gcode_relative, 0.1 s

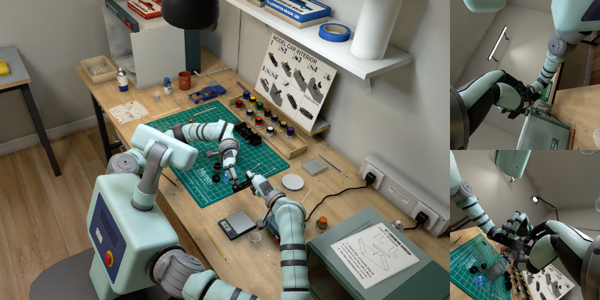R 462 -102 1039, 12 75 -65, -5 65 75, 10, tips 15 23 91, 15 55 92, 5 37 56. L 429 -84 1030, 4 -72 -69, 55 59 -59, 0, tips 13 -34 104, 20 -43 106, 5 -44 105. Base. Camera -71 -731 1889, 43 62 -66, 84 -54 3

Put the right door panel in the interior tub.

T1 G91 G1 X0.0 Y0.0 Z0.0 A0.0 B0.0 C0.0 S16.9
T1 M100 (thumb) 0.0 -3.4 0.0
T1 M100 (index) -1.0 4.6 -0.1
